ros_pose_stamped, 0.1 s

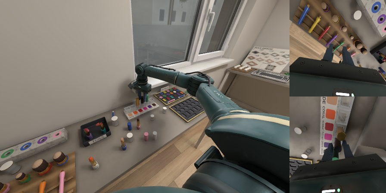R 559 -323 73, 1 0 -100, 92 39 1, 30. L 385 302 162, 1 0 -100, 51 -86 1, 30. Base. Camera 103 -48 467, 69 -45 -57, -54 -84 0
right_pose: {position: {x: 0.5588, y: -0.3232, z: 0.0729}, orientation: {x: 0.550, y: 0.835, z: 0.002, w: 0.003}}
right_gripper: {position: 0.0303}
left_pose: {position: {x: 0.3851, y: 0.3023, z: 0.1618}, orientation: {x: 0.964, y: 0.265, z: 0.006, w: 0.003}}
left_gripper: {position: 0.0297}
base: {forward: 0.0000, left: 0.0000, turn_left: 0.000}

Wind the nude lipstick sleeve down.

right_pose: {position: {x: 0.5584, y: -0.3230, z: 0.0820}, orientation: {x: 0.550, y: 0.835, z: 0.002, w: 0.003}}
left_pose: {position: {x: 0.3852, y: 0.3023, z: 0.1618}, orientation: {x: 0.964, y: 0.265, z: 0.006, w: 0.003}}
base: {forward: 0.0001, left: 0.0000, turn_left: 0.000}
